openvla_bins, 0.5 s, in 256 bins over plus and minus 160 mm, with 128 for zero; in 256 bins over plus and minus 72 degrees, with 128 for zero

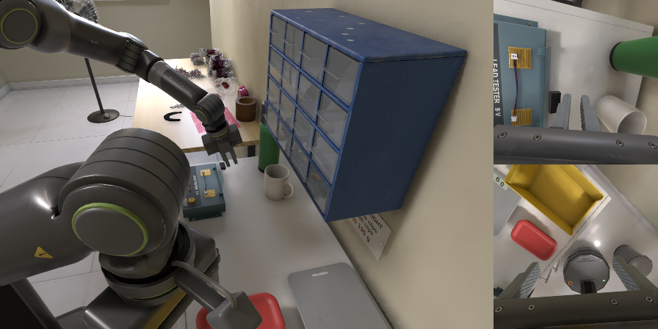R -78 187 316, -1 81 58, -52 49 -70, 110. L -50 -11 948, 25 68 69, 93 -36 2, 14. Camera 1454, 1 -81 -58

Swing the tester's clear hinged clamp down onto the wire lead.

128 128 128 128 128 128 255 110 125 121 128 128 128 33
